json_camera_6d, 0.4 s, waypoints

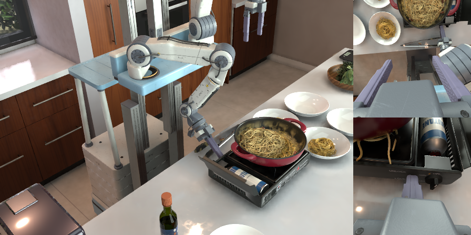R 189 163 1591, 56 82 -11, -71 41 -57, 0. L 302 -327 1457, 4 83 55, -71 41 -57, 80. Camera 1081, -4 -83 -55
{"right": {"position": [0.189, 0.163, 1.591], "rotation": [0.422, -0.397, -0.815, -0.713, 0.410, -0.569], "gripper": 0.000}, "left": {"position": [0.302, -0.327, 1.457], "rotation": [0.703, 0.365, -0.611, -0.710, 0.413, -0.570], "gripper": 0.080}}

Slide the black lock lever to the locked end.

{"right": {"position": [0.188, 0.173, 1.597], "rotation": [0.429, -0.391, -0.814, -0.707, 0.415, -0.573], "gripper": 0.000}, "left": {"position": [0.302, -0.327, 1.457], "rotation": [0.702, 0.365, -0.611, -0.710, 0.413, -0.570], "gripper": 0.080}}
